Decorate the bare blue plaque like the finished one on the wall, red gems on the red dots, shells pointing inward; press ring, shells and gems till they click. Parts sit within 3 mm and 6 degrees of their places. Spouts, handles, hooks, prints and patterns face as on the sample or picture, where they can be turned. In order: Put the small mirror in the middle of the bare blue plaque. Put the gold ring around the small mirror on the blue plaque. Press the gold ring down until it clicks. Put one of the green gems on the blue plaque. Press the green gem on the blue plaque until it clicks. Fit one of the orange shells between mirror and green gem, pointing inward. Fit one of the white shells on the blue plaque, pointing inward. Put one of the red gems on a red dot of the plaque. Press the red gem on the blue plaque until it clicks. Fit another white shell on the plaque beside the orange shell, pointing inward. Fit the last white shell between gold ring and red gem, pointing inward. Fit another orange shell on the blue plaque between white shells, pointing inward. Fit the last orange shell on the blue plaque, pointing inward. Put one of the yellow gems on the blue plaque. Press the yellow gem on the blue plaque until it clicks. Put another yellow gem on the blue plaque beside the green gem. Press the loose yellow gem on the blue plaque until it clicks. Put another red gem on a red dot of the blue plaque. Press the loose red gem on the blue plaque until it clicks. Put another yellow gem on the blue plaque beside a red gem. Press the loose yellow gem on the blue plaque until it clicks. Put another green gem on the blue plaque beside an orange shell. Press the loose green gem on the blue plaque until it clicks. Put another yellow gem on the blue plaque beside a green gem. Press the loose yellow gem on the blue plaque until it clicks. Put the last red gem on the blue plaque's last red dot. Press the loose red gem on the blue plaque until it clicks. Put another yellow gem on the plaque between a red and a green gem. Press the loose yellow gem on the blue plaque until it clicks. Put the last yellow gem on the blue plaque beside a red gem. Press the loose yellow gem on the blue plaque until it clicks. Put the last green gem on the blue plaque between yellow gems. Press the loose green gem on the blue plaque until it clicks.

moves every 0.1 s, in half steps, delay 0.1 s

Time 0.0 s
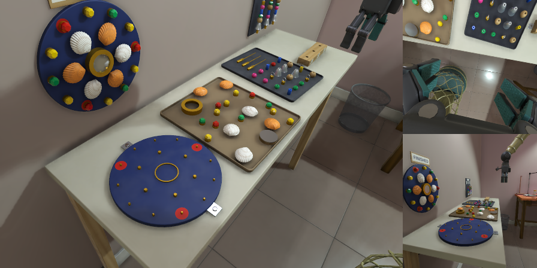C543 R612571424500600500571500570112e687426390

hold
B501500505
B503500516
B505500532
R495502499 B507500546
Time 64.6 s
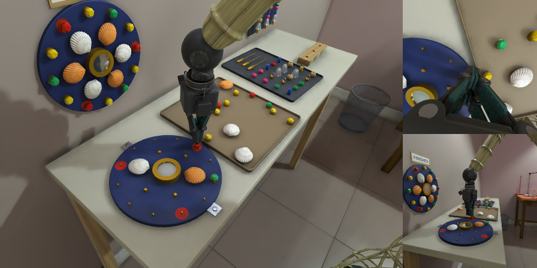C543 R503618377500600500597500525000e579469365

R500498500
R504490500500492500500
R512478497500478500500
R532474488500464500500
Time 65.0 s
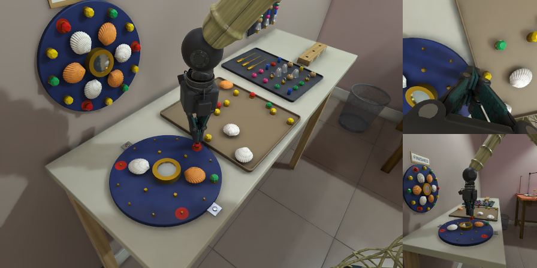C543 R503617377500600500596500527000e580468366

R560480479500452500500
R576488476500446500540e540458528
R584494474500442500540e538460529
R586500473500442500540e533466525
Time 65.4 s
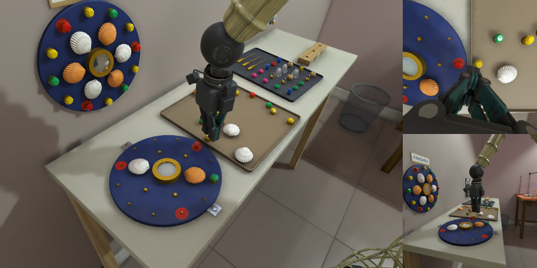C543 R514613373499600500582501558000e587460370

R586506473501444497540e528474521
R577512473501444497540
R561516481499444498540
R543518486499448498540
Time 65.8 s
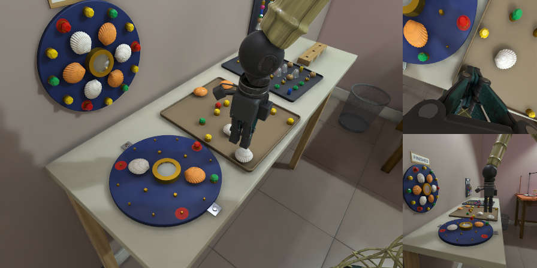C543 R532614368499600500549500587003e593453374

R524520493500458500532
R510514497500472500500
hold
hold
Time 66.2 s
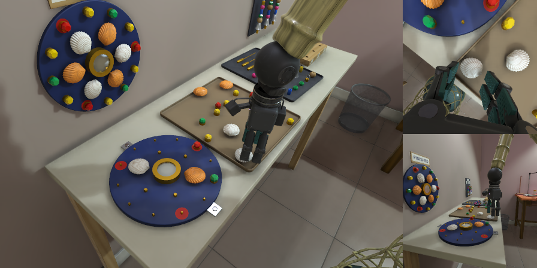C543 R539618366499600500519500598056e594454378

hold
R499514498500500500500
R499526498
R500522500
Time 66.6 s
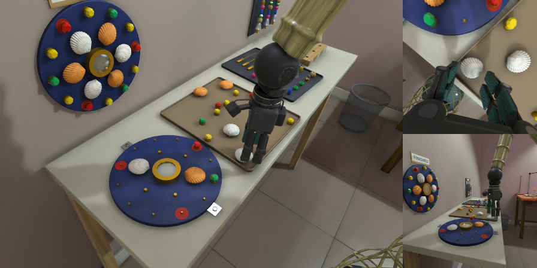C543 R539619366500600500518500598056e593455378

R499510503
R501502506
R503500512
R504500519
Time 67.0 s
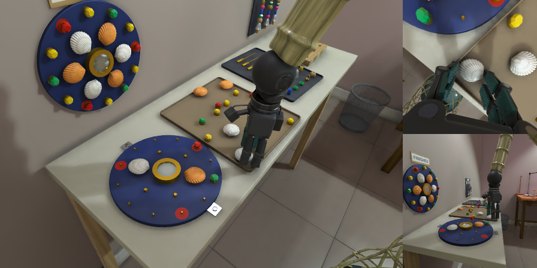C543 R539622366500600500518500598056e591457378

R504500523
R504498523
R504500523
R504500519
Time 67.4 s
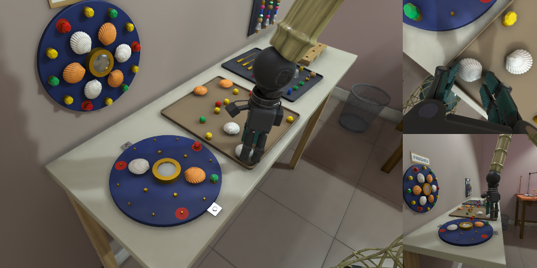C543 R540622371500600500518500598056e592457381

R504500514
R501496506
R499492498
R498482497
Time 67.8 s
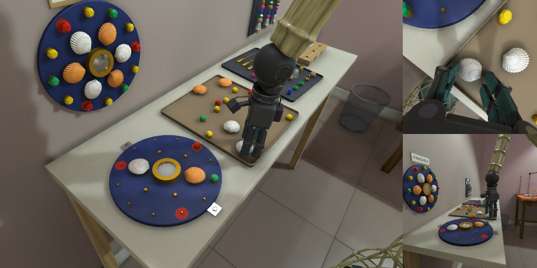C543 R540622374500600500518500598056e593457384

R499474498500498500500
R496480498500484500500
R490490494500468500500
R484496493500452500500
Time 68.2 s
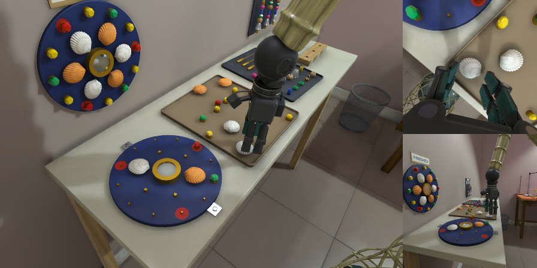C543 R540617374499600500513500599056e596455385

R482500492500442500500e501518546
R483500491500438500500e502522550
R484502493500438500500
R487502494500438500500
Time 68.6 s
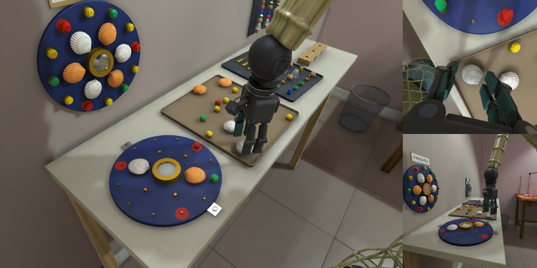C543 R536617372500600500472500596056e596458393

R490502494500440500500
R494502497500450500500
R496502498500462500500
R499502498500478500500
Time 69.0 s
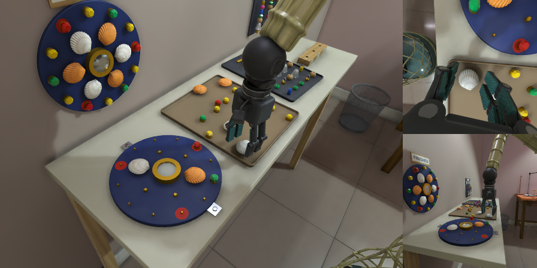C543 R533617371500600500434500575056e596463402

hold
hold
hold
R502518499500500500497
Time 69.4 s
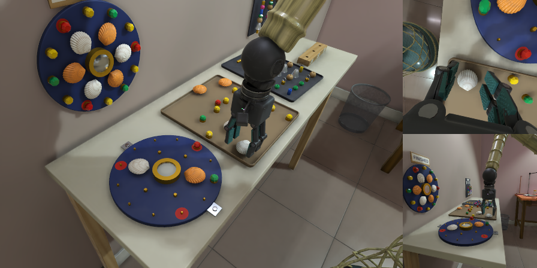C543 R533618371500600500427500568056e596464403

R501534497
R498528497
R499512498500500500460
R503504501500500500490
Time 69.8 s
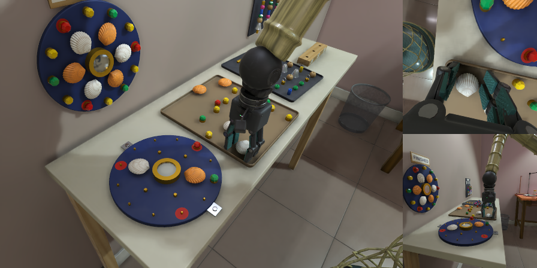C543 R533622371500600500427500568050e594466402

R503508501500500500460
R500510500500500500490
R500506500500500500460
R502506499500500500468
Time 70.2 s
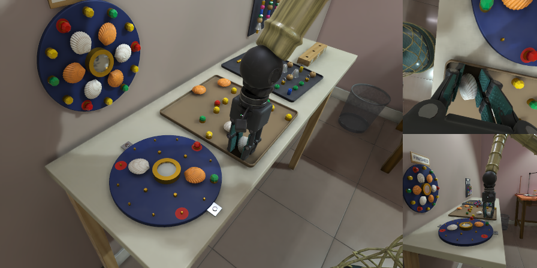C543 R533622371500600499427500568034e594466403

hold
R500506500502500499500
R500502500
R500480500
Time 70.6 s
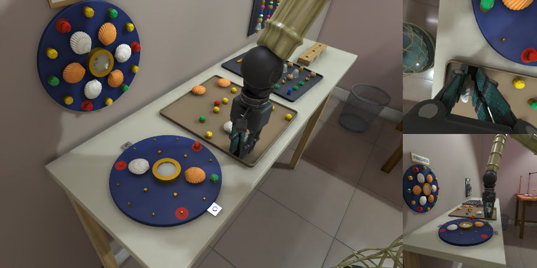C543 R533622371500600499427500568019e594466403

R496456498e524478509
R478442478500490500500
R455446455500478500500
R439466439500470500500
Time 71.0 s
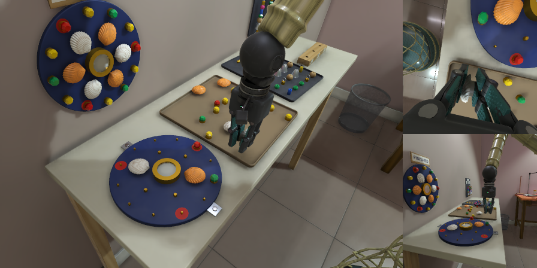C543 R530613368500600500423500564019e597463404

R431482429500462500500
R427488427500460500500
R428494429498460501500
R427500427499460503500e454550476
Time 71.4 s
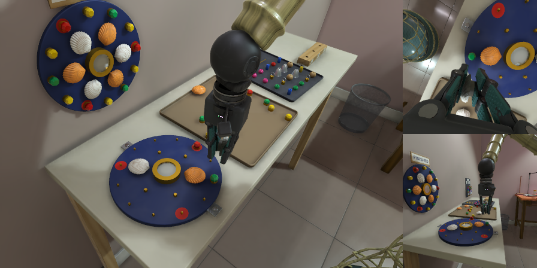C543 R515608353501600500409501541019e590469399

R427506427499460503500
R428512429499460503500
R432518431499460503500
R446526444501466502500
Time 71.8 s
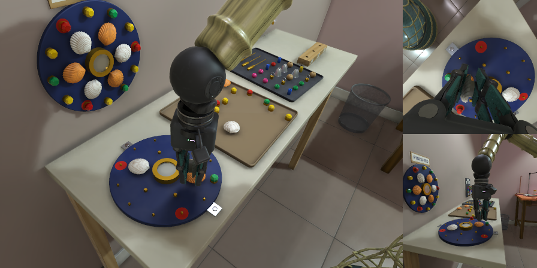C543 R499610337500600500401500511019e580480393

R463532461501474502500
R482530481498486501500
R495524496498496501500
R501518502
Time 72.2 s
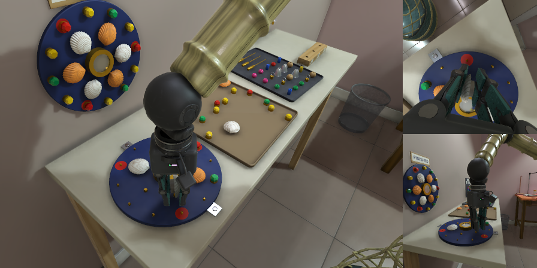C543 R492616330501600500400501495019e572490387

R500512500
R500506500
hold
hold
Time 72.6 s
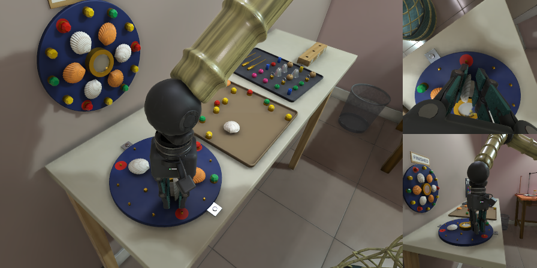C543 R492619330500600500400500495019e571492386

hold
R499474498e507490508
R504450502e515474514
R524446530499506494500e526466533
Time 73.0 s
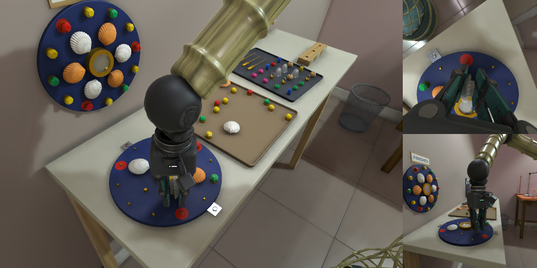C543 R492615330500600500400500495019e572491387

R547460556497514488500e534470554
R560476571496516486500e538476566
R565486580498516485500e542480568
R570492580497516483500e542486568
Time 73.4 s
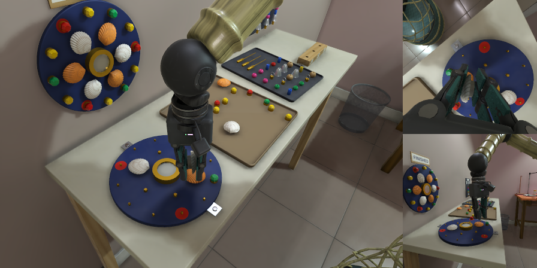C543 R502607343507600498400507504019e579484397

R570494580497516483500e542488568
R569498582497516483500e544492567
R569502582497516483500e545496564
R568504581498516485500e545498564
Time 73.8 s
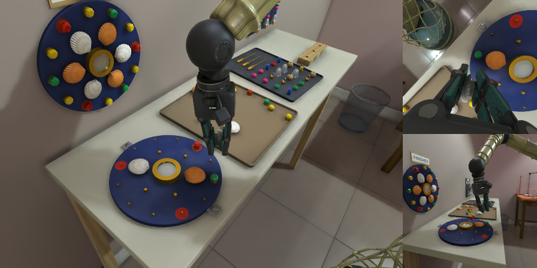C543 R517606360518598494403519516019e589481412

R568502581498516485500e546498563
R571506581500516484500e547502560
R570510580497516483500
R568512581497516483500
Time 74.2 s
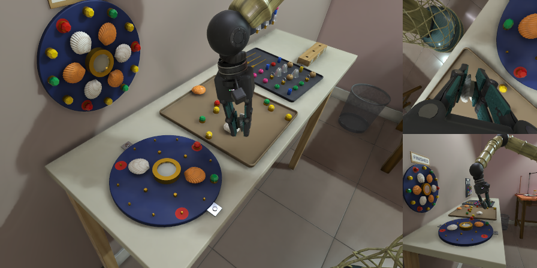C543 R532607377527596489408529527019e600480426

R567512579498516485500
R567516579498516485500
R565524575498516485500e546518552
R552532560e532522539
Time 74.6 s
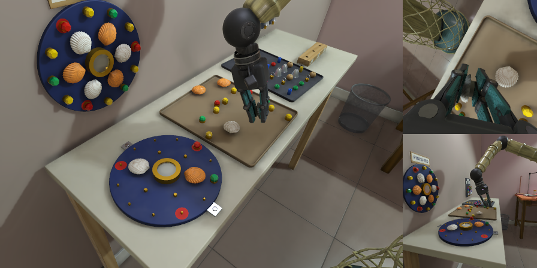C543 R547611394536592483416540537019e611482438

R536536542e517518525
R518532519502500499500e499518510
R505528504502500499500
R499522498
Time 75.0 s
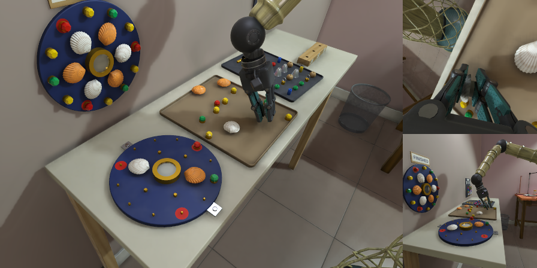C543 R554618402538591482418542539019e616486445

R499516498
hold
R500500500500500500510
R500498500500500500508
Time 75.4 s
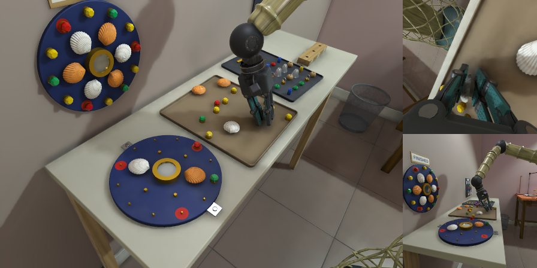C543 R554621402538591482418542539019e614488444

hold
hold
hold
R497498499
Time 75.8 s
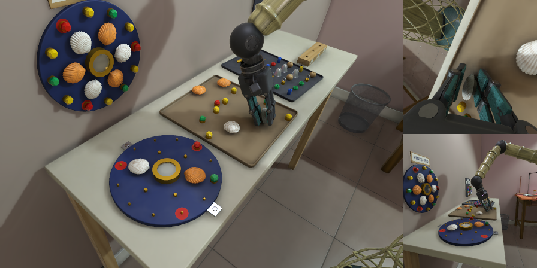C543 R554621402538591482418542539027e614488444

R494496501500500500506
R490496503
R489496504500500500508
R489496504
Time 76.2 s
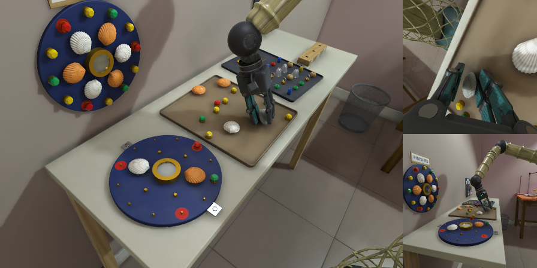C543 R552620403538591482418542539037e614488444

R487494505500500500508
R487496505
R485496506500500500508
R487496505
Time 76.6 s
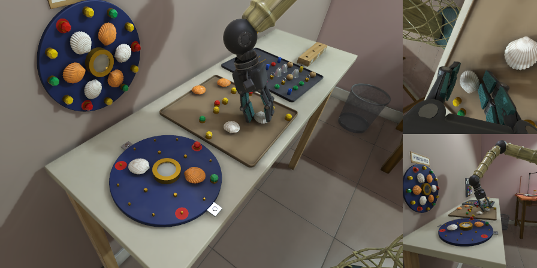C543 R549620404538591481418542539053e613489444

R489496504
R490490503
R492480502
R496472500
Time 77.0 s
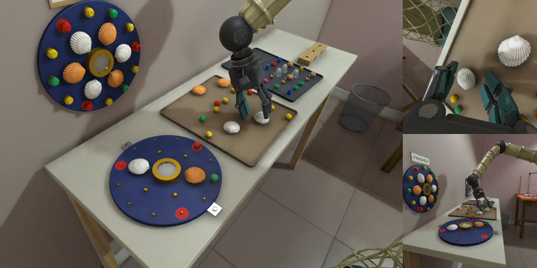C543 R547618405538591481418543539058e612489443

R499468498501500502503
R503482498506506510503e523476503
R507500496514514520503e527470503
R507508496516518523500e525462495
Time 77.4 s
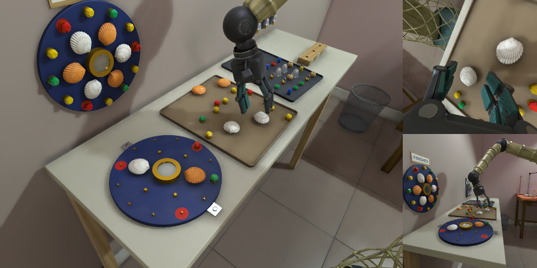C543 R547613405533593483418537543061e615485443

R508510498516518523500
R505510497516516523500
R505508497515516526500
R508508498515516526500
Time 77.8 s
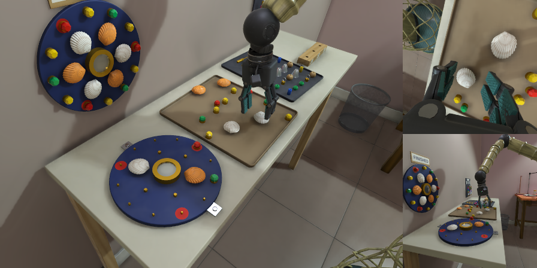C543 R548616405514599492419516557061e619476440

R508508498513516522500
R505504497508510514500
hold
hold
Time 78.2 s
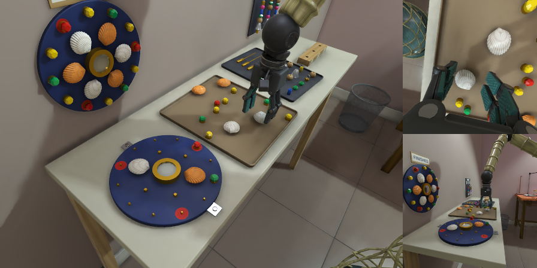C543 R550617404500600500424500565061e619466431

hold
R502498496502490499496
R506498494502476499500
R509498492500466500500e513512522
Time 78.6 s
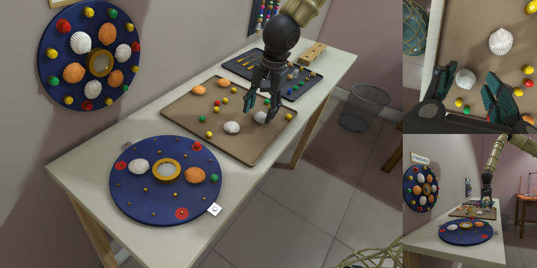C543 R550617404500600500421500561057e619465431

R510502494500462500500e515516526
R509504495500466500500e511514519
R504504495500472500500e506510515
R502500496500484500500
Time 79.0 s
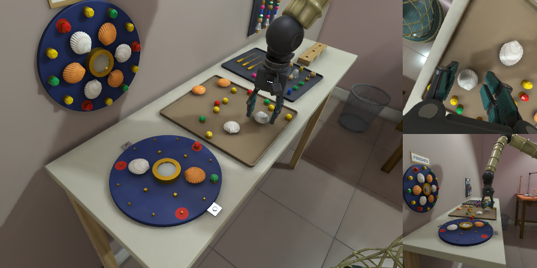C543 R552618403500600500408500538057e621468435

hold
hold
hold
R499518498500500500496
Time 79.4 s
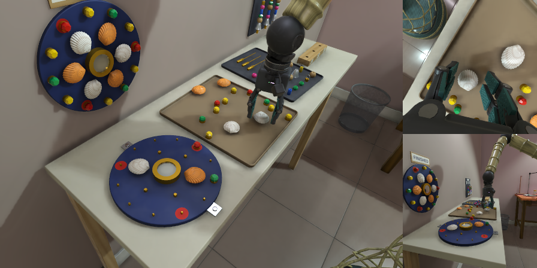C543 R552618403500600500406500534057e621469436

R499534498
R499528498
R500510500
R502500499
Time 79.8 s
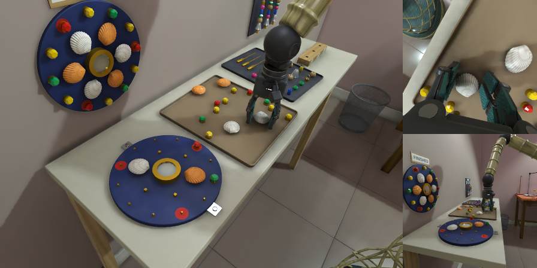C543 R552623403500600500406500534053e618471436

R502500499500500500460
R500500500500500500460
R500500500500500500490
R500500500500500500490
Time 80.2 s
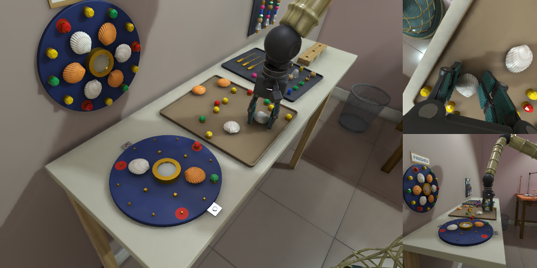C543 R552623403500600500406500534046e618471436

R499496498500500500490
R499474498
R497452495
R479446473500498500500
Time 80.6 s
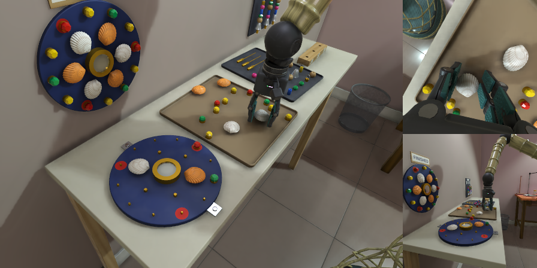C543 R552619403500600500406500534046e619470436

R457454446500494500500e485490479
R440468429500490500500
R436480422500488500500
R436488419500488500500
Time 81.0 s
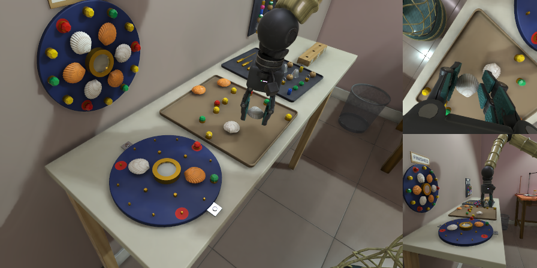C543 R542610391500600500404500529046e617467431

R435490420498488501500e442516457
R435494420498488501500e443522459
R435496420498488501500e443522455
R436498419500488500500e443522450
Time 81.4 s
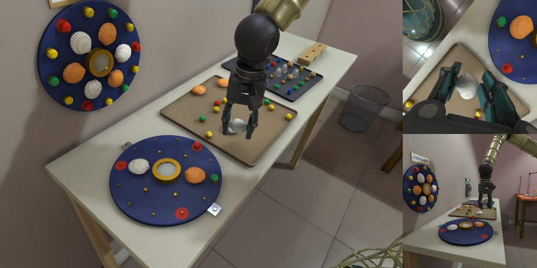C543 R527608373501600500402501520046e604469421

R435498417501488502500e445524449
R434502418499488503500e446526448
R435504420498488501500e447530445
R435506420498488501500e449532444
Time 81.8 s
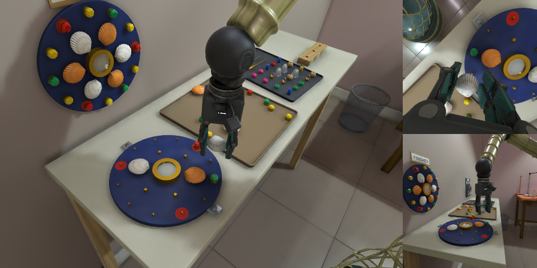C543 R513608356500600500401500511046e591475409

R435508420499488503500e449536444
R436512419501488502500e449540442
R438516423501488502500
R449524437499490503500
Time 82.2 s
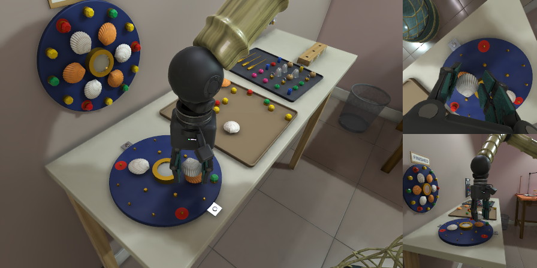C543 R498610338501600500400501501046e579483396

R465528456498492501500
R481526479
R494524494
R501518502
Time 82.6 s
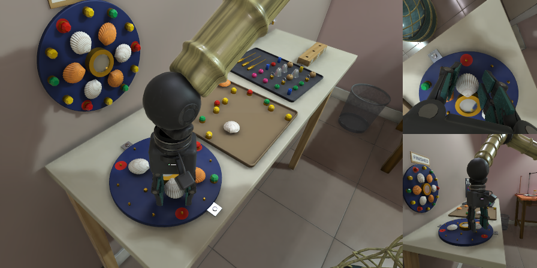C543 R491616330501600500400501497046e572491388

R503512501
hold
hold
R500500500
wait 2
R502502499
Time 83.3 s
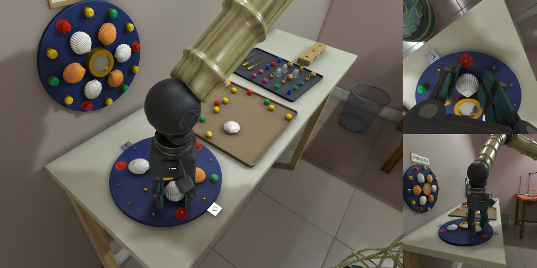C543 R492619330500600500400500497046e571493387

R502504499
R500510500
R500514500
R500510500
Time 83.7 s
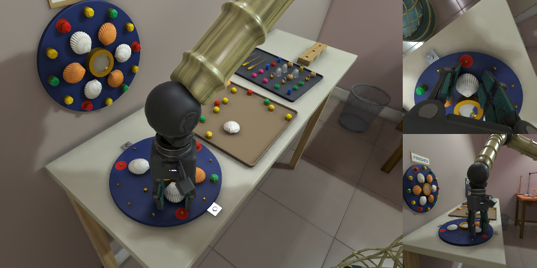C543 R492620330500600500400500497046e571493387

hold
R500500500
hold
R500504500
R500522500
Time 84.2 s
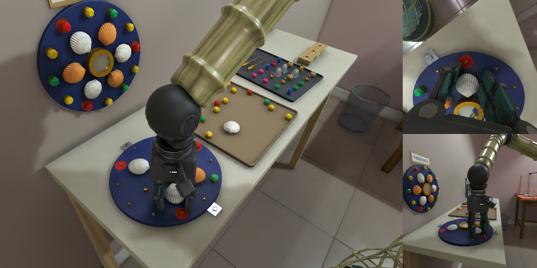C543 R492621330500600500400500497046e571494387

R500540500e488528500
R500546500e489528502
R500544500e493524504
R500520500e500512512
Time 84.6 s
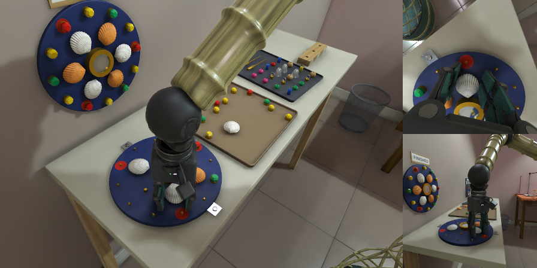C543 R492622330500600502400500497046e570494386

R500494500e506500518
R500490500
R500488500
R499490498500500500500
